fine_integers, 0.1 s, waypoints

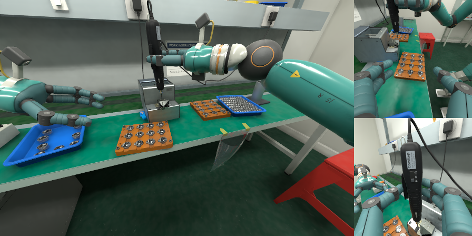R 534 -91 210, 69 72 -2, 72 -69 -2, 33, tips 0 -27 145, 12 23 147, -12 24 146. L 476 85 112, -4 -91 -42, -100 4 1, 84, tips 0 51 145, 12 -49 146, -12 -50 146. Base. Head -18 31. Camera 180 -28 240, 81 -27 -52, -31 -95 0
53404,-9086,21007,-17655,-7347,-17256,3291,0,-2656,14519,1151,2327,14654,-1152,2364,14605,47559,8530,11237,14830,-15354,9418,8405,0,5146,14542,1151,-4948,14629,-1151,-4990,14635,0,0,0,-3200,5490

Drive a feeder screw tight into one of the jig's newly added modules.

53364,-9091,21080,-17647,-7352,-17264,1737,0,-1555,14218,1152,1427,14419,-1151,1382,14319,47504,8530,11262,14871,-15383,9420,8367,0,5132,14478,1152,-4944,14651,-1152,-4981,14643,-35,59,-5,-3171,5491
